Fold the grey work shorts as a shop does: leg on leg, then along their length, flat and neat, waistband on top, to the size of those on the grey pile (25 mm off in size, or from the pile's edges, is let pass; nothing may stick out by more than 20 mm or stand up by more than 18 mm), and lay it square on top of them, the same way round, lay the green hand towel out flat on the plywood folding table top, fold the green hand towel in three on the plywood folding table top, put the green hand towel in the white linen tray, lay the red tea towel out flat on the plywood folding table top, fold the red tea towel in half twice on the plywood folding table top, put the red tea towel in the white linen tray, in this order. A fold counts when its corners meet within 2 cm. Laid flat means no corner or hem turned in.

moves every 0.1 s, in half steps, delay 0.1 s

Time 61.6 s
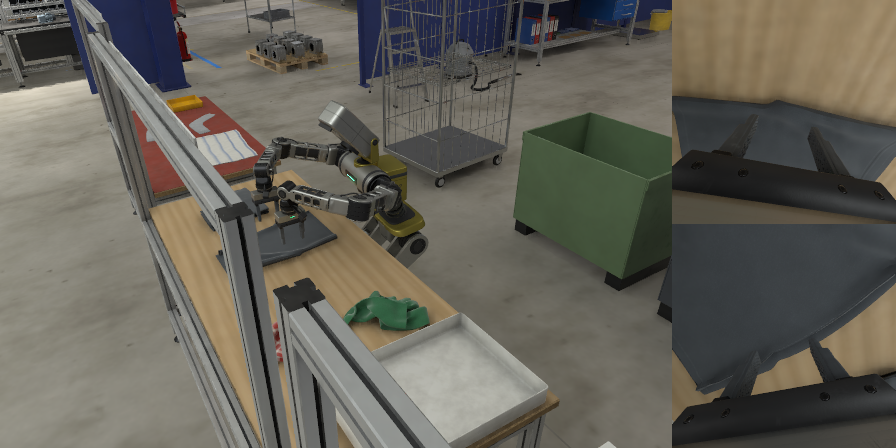C530 R414778735501600495410499456068e424728809 L443777688500600500412500453070e509726657

R506562501507494504503 L490568505e489524498
R503540502503498502500 L493544503
hold
hold
hold
hold
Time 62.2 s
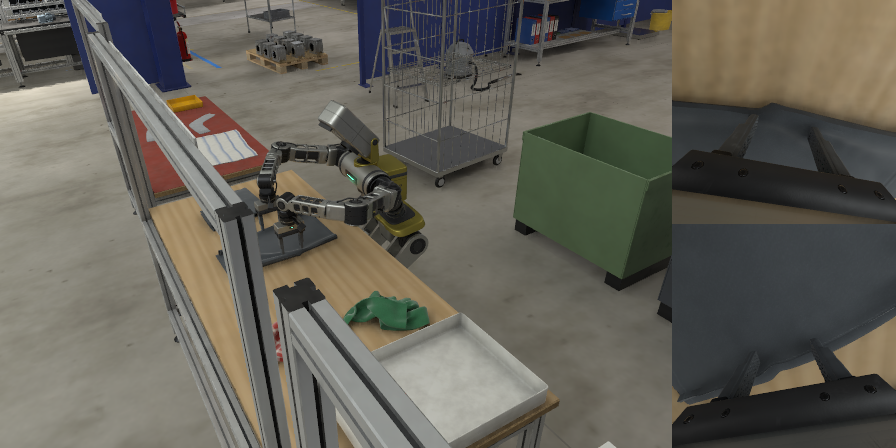C530 R416788735500600499412500452071e423732807 L441788689500600500412500453070e506730657

hold
R500502500 L500502500
R498506499 L500506500
R500508500 L500508500
R500508500 L499508502
R500508500 L501508503
R500508500 L502508501
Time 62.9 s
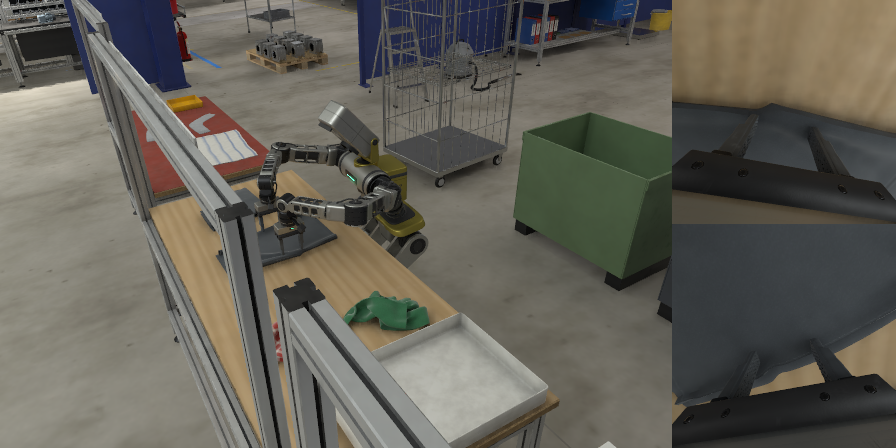C530 R416789735500600499412500453071e423733807 L441789689500600500412500453070e506731657

R500508500 L500508500
R500508500 L500508500
R500508500 L500508500
R500508500 L500508500
R498508499502500501497 L500508500
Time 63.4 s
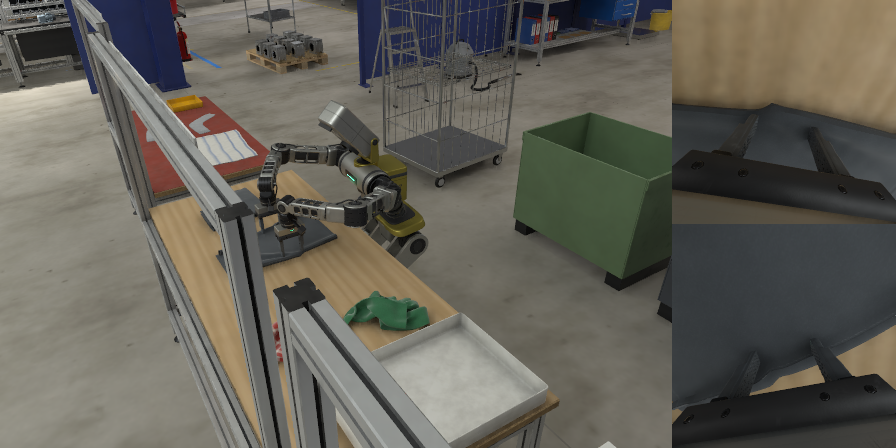C530 R416791735500600499412500453071e423734807 L441791689500600500412500453070e506732657

R500508500 L500508500
R500508500501500498490 L500508500
R500510500 L500510500
R500510500500500500510 L500510500498498499500
R500500500 L500500500500500500500
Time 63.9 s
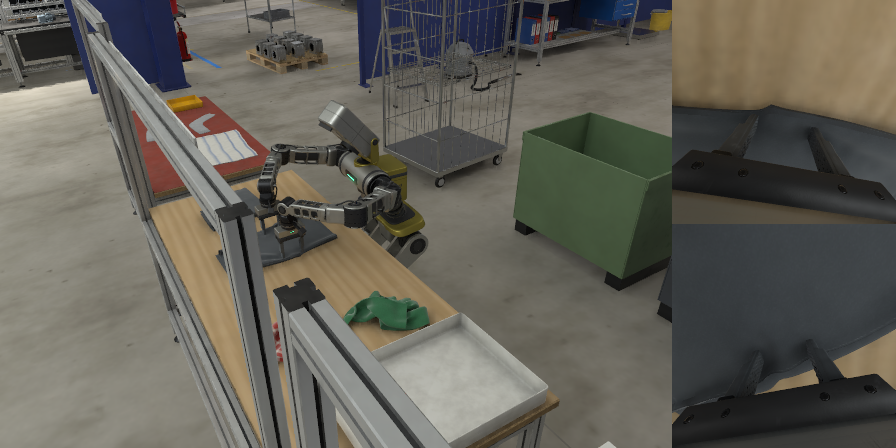C530 R415793735500600500412500453060e423735807 L441793689499600500412500453070e506733657

hold
hold
hold
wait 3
R500504500 L500504500499498497500
L500506500
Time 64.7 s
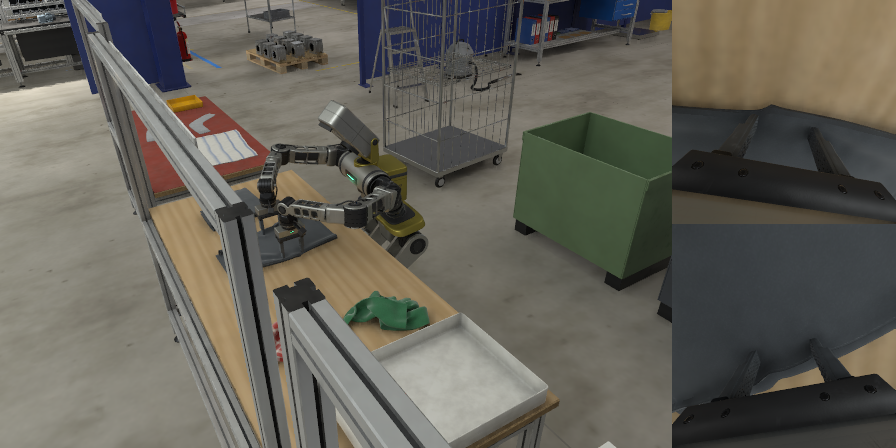C530 R416793735500600500412500453070e423734807 L441793689499600500412499453070e506733657

R500506500 L500506500500500500500
R501506498500500500493 L500508500500500500493
hold
R500506500
R500508500 L501508498
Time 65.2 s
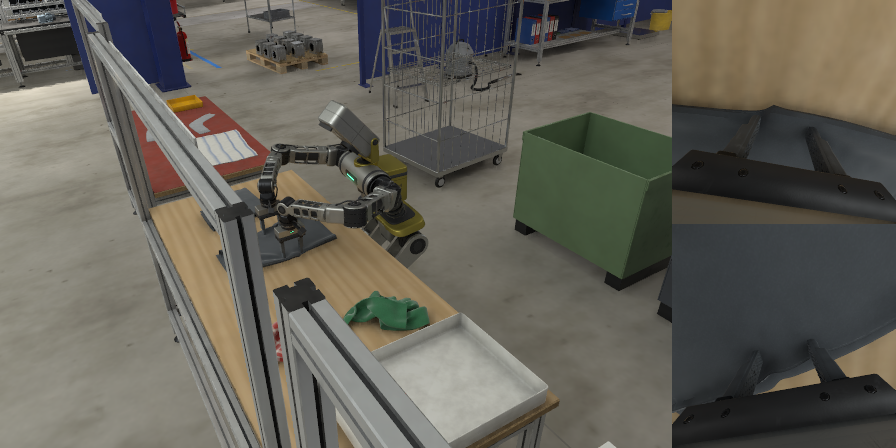C530 R416793735500600500412500453063e423735807 L441793689500600500412500452063e505733657

R500508500500500500496 L501508498500500500496
hold
R498508499501500498494 L500510500501500498494
hold
R500508500500500500495 L501508498500500500495
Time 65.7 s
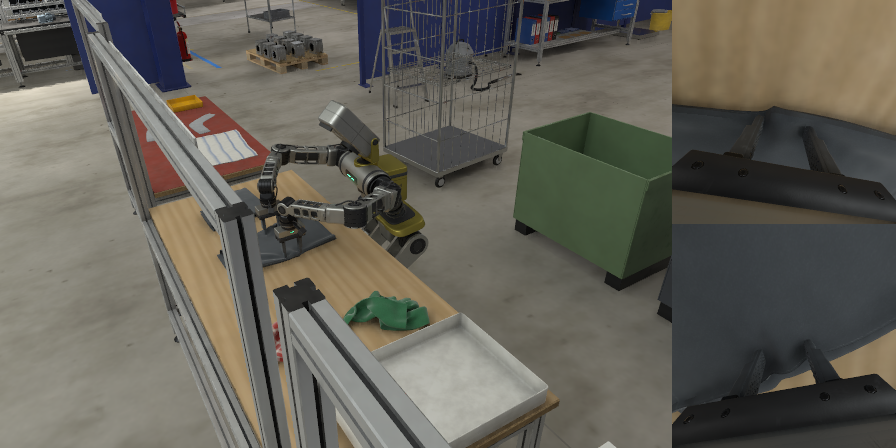C530 R416793735500600500412500453054e423735806 L441793689500600500412500452055e505733657

hold
R499508502500500500495 L501510498498500499494
hold
R497508501500500500494 L500510500501500498495
hold
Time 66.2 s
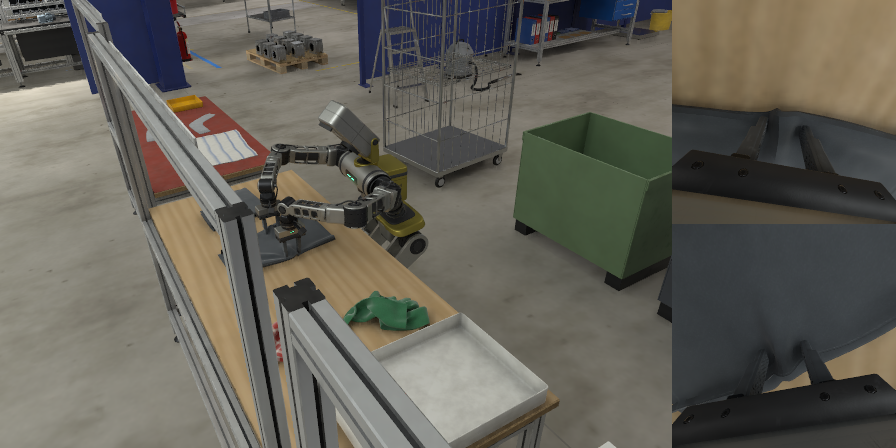C530 R416793735500600500412500452040e423735807 L441793689499600500412499452041e506733657

R498510499501500498495 L501508498499500497494
hold
R499508502502500501494 L501510498500500500495
hold
R497510501500500500495 L501510498501500498494
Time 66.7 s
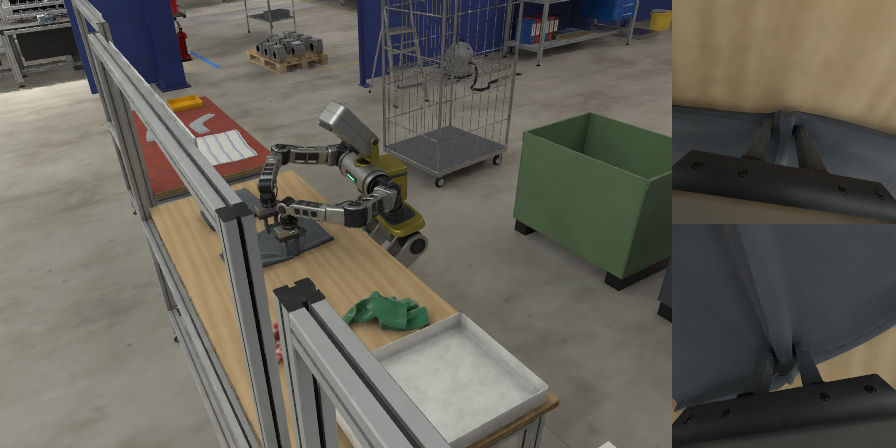C530 R416793735500600500412500452031e423735807 L441793689499600500412499452032e506733657

L500510500499500497500
R497510501501500498494 L500510500498500499494
hold
R498508499500500500493 L501510498501500498494
hold
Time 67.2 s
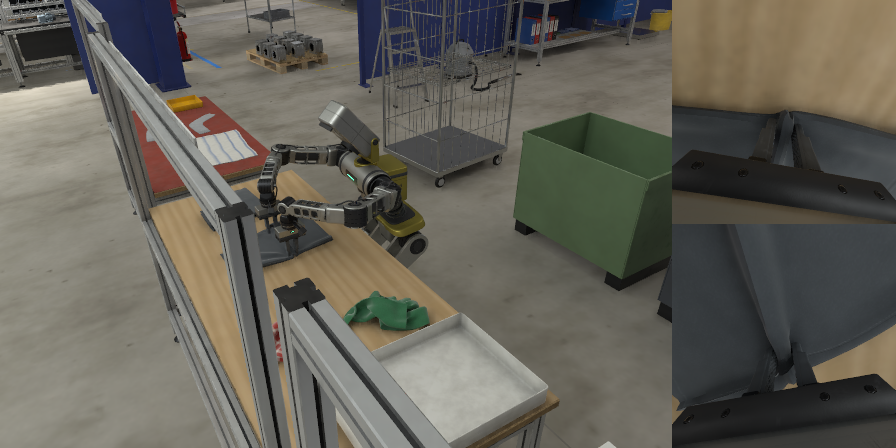C530 R416793735500600500412500452018e423735807 L441793690499600500412499452018e506733657

R497510501502500501494 L501510498501500498493
hold
R497508501500500500494 L499510497498500499493
hold
R496510500500500500495 L501510498499500497494
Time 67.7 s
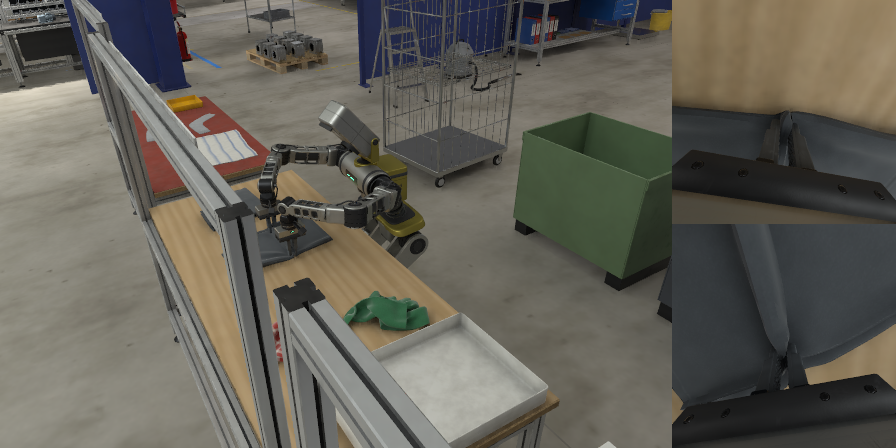C530 R416793735500600500412500452010e423735806 L441793690499600500412499452012e506733657

R496510500500500500495 L501510498501500498494
R497508501 L499510497500500500494
hold
hold
R497510501
hold
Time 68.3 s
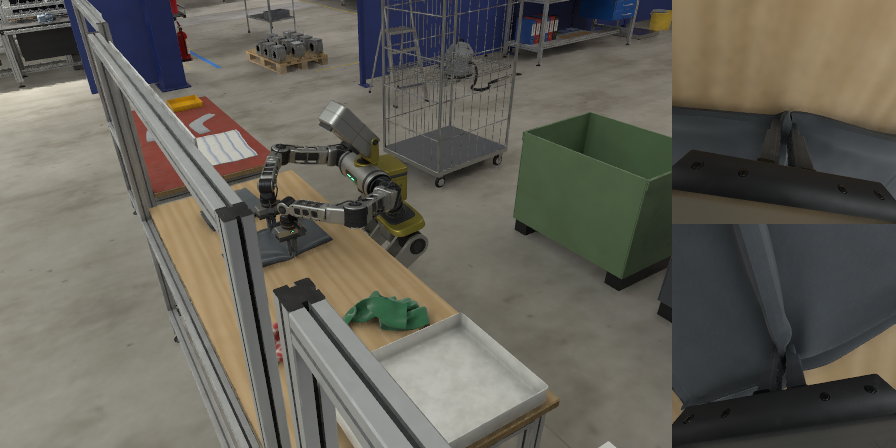C530 R416793735500600500412500452007e423735807 L441793690499600500412499452011e506733657

hold
R497498501 L501498498499500497500
R497486501 L501486498
R497476501500502500500 L501478498
R499472502 L501474498
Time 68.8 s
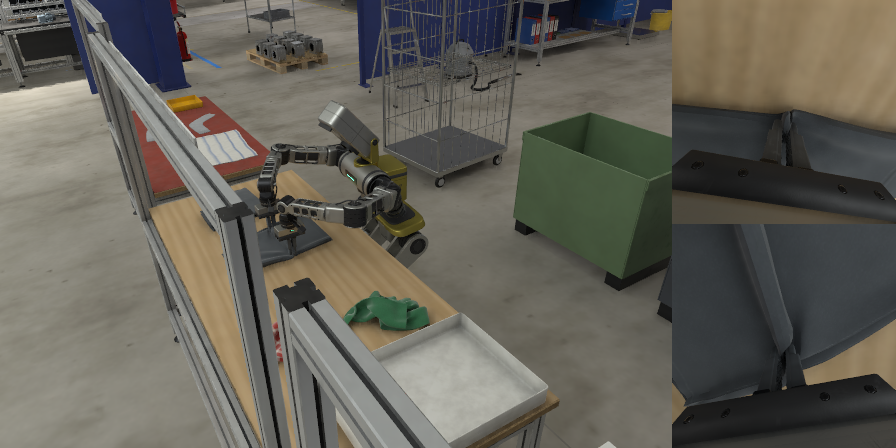C530 R416791735500600500412500452007e423734807 L441791690500600500412500452007e506732657

R500472500 L501472498
R498472499 L500472500501500498500
R500472500 L498472499
R500474500 L498472499
R500474500502502501500 L500474500
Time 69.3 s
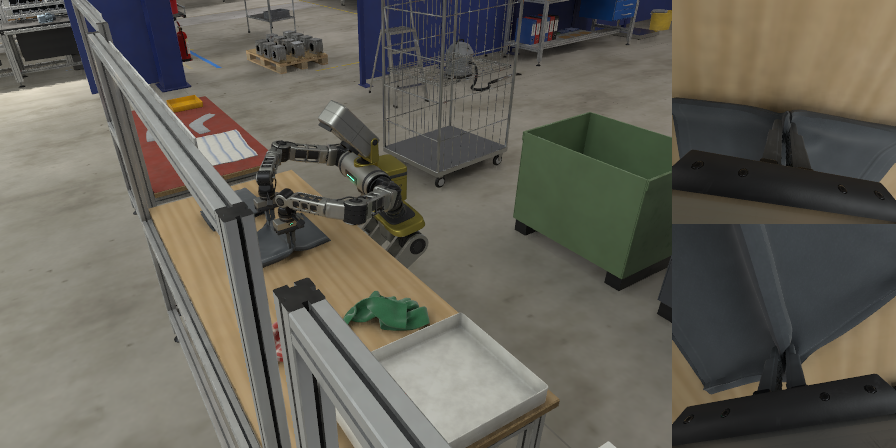C530 R416784735500600500412500453007e424731807 L441784689501600500412501452007e506729657

R500476500 L500476500
R500484500 L500484500
hold
hold
hold
R499482502 L500482500
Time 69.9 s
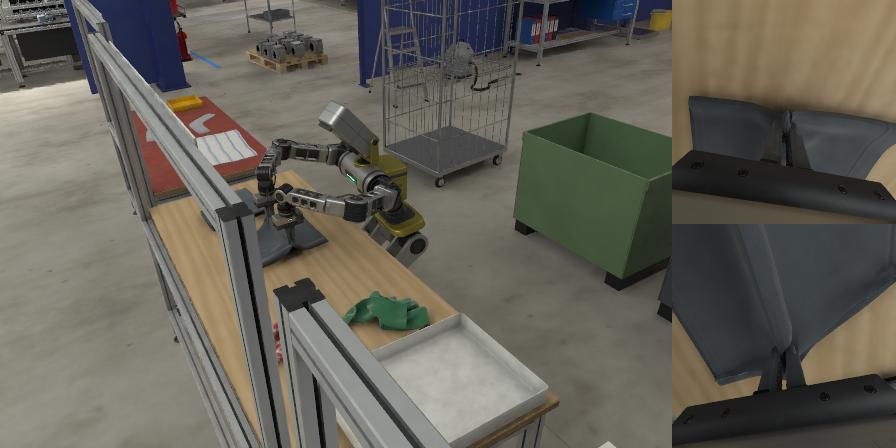C530 R416779735500600501412500453007e425728806 L441779689501600500412501452007e506727658

R499464502 L500464500
R500456500 L500456500
R500458500500498500500 L501458498
R499456502 L500458500
R499456502 L502456501
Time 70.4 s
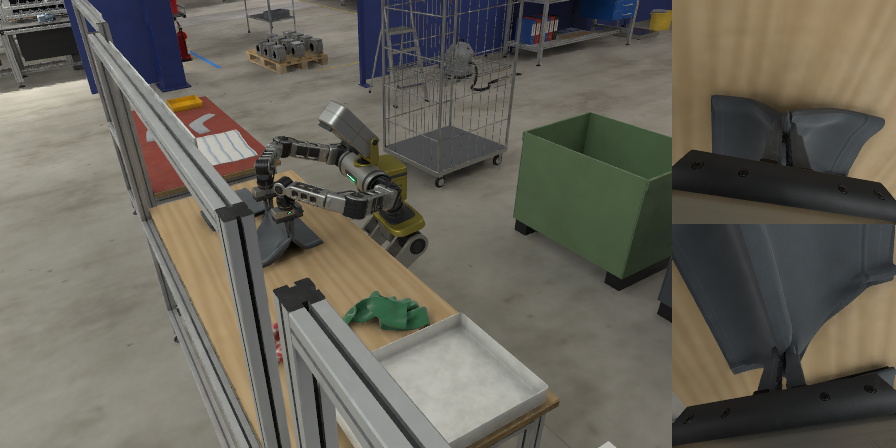C530 R416770735500600500412500453007e426724806 L441770689501600500412501452007e506724659

R500458500 L501456498e501476510
R502458501500500500500 L501456498
R500456500 L500458500497502501500
R499458502 L499458502
R499458502 L500458500500500500500
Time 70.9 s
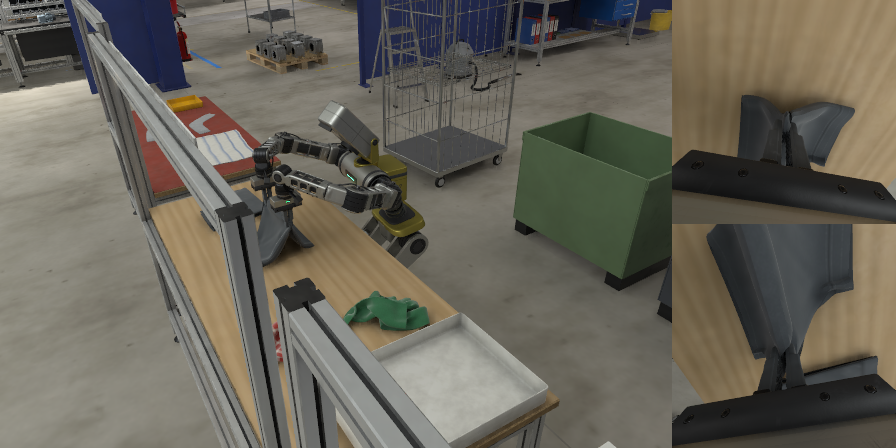C530 R416758735500600500412500453007e428719804 L441758689500600500412500453007e506719662

R502460501 L501460498
R500476500 L501474498
R500492500
hold
hold
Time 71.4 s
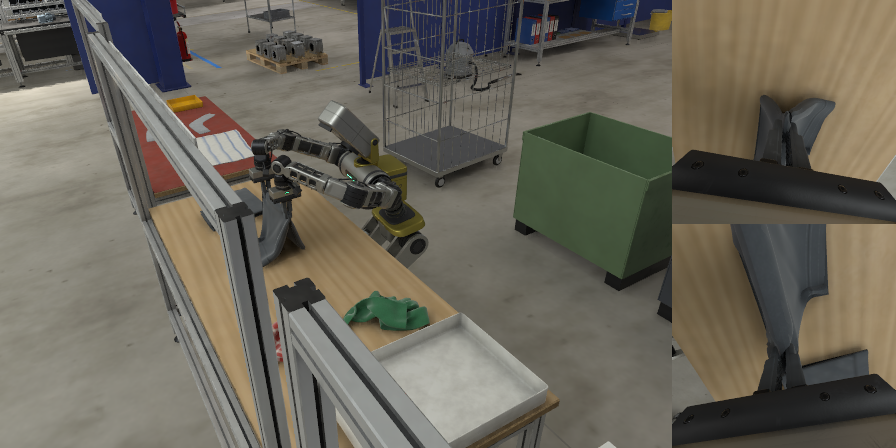C530 R416750735500600500412500453007e430716803 L441750689500600500412500453007e505716663

R499500502
R499496502 L500496500
R499484502e501478503 L500484500e502480501
R500466500e501462503 L500468500e503462499
R500454500e500454500 L502454501e500456500
R500448500e503452499 L501446498e499454502
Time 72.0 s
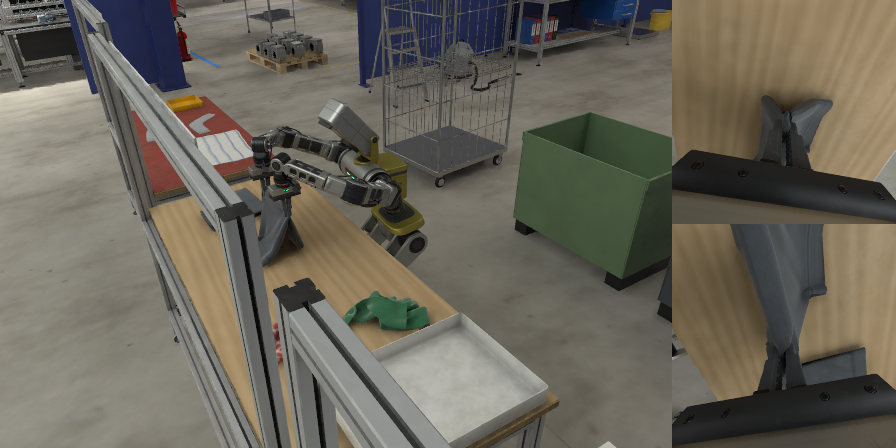C530 R416746735500600500412500453007e430711803 L441746689500600500412500453007e505711664

R500446500e503452499 L501446498e501452503
R502452501e502454501 L502452501e501454503
R500458500e502458501 L500458500e500458500
R499458502e499460502 L498460499e500460500
R500460500e499460502 L500460500e500460500
